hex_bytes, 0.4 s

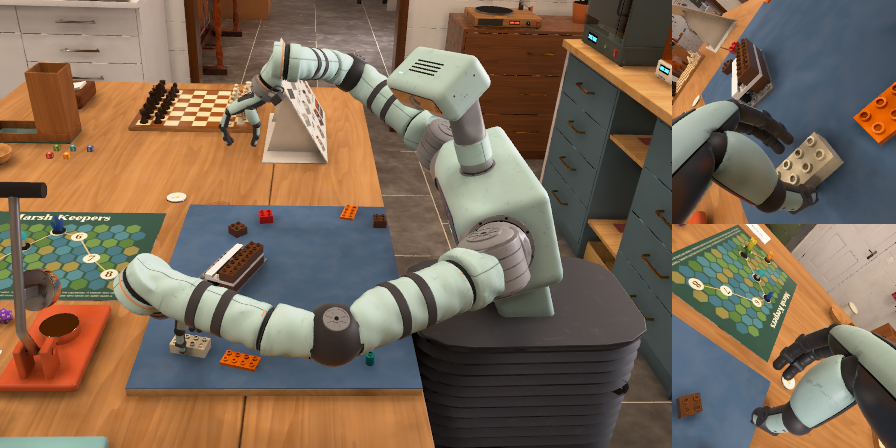R -189 535 1293, 0 100 0, -99 0 14, 39, tips 13 13 105, 21 65 105, 5 65 105. L -233 728 865, 0 100 0, -20 0 -98, 44, tips 13 -11 105, 20 -68 106, 5 -68 106. Base. Camera 775, 2 50 87, 100 -3 0

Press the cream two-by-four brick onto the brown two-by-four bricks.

80080080080080080083C8008008008008008008008008008087FA8947EE81680874B800800800800800800800800800800800800
